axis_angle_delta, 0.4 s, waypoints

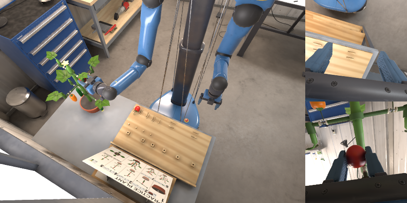R 449 -517 365, -23 -96 -18, 97 -23 -2, 38. L 275 215 224, 0 0 -100, 0 100 0, 94. Base. Camera 859 90 1158, -45 -19 -87, -36 93 -2

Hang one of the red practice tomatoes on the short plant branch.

right position: 0.2 -0.2 0.1; rotation: -0.83 -0.46 -0.31 0.7; gripper: 2.8
left position: -0.1 0.0 0.0
base: 0.0 0.0 0.0
